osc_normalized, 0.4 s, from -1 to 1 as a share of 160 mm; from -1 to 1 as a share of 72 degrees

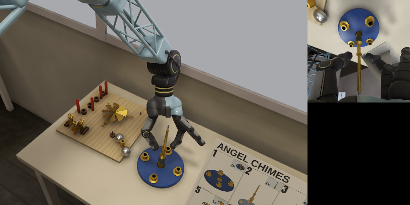R 571 -452 137, -42 -14 -90, 25 -97 3, 38, tips 0 -31 175, 30 120 161, 0 30 178, -30 121 160. Camera 24 -406 852, 72 1 -70, 10 -99 9

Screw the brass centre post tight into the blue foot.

[0.008, 0.001, -0.345, -0.019, 0.054, 0.057, 0.48, 0.000, 0.000, 0.000, 0.000, 0.000, 0.000, 0.000, 0.000, 0.000, 0.000, 0.005, -0.007]
